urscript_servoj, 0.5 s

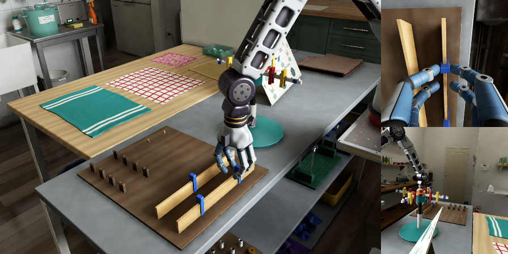R joints -57 41 109 0 30 -124, 515 444 930, -1 0 -100, -100 0 1, 17, tips 18 -15 147, 18 18 146, -18 18 146, -18 -18 146. Torso joints 511. Base. Camera 80 1076 1499, 60 -63 -49, -74 -67 -4
servoj([-0.9897, 0.7148, 1.8999, 0.0058, 0.5319, -2.1612])
rq_move(222)
set_thumb([0.018, -0.015, 0.147])
set_index([0.018, 0.018, 0.146])
set_middle([-0.018, 0.018, 0.146])
set_ring([-0.018, -0.018, 0.146])
set_torso([0.511])
set_base([0.000, 0.000, 0.0000])

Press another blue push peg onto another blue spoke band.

servoj([-0.9896, 0.7163, 1.8999, 0.0057, 0.5302, -2.1613])
rq_move(219)
set_thumb([0.018, -0.016, 0.147])
set_index([0.018, 0.019, 0.146])
set_middle([-0.018, 0.010, 0.146])
set_ring([-0.018, -0.010, 0.146])
set_base([0.000, 0.000, -0.0003])
